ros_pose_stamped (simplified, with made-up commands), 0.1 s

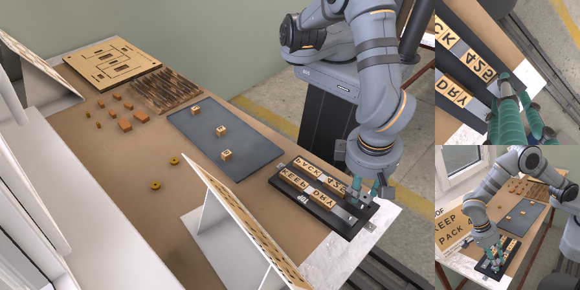R 381 316 863, -27 1 -96, -96 1 27, 38. Base. Camera 948 442 1474, -48 -55 -69, -74 68 -3
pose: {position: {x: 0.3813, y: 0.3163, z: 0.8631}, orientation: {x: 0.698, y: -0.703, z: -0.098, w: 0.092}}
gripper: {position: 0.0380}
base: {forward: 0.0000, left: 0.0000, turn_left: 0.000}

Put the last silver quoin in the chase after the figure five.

pose: {position: {x: 0.3808, y: 0.3172, z: 0.8611}, orientation: {x: 0.698, y: -0.703, z: -0.098, w: 0.092}}
gripper: {position: 0.0291}
base: {forward: 0.0000, left: 0.0001, turn_left: 0.000}
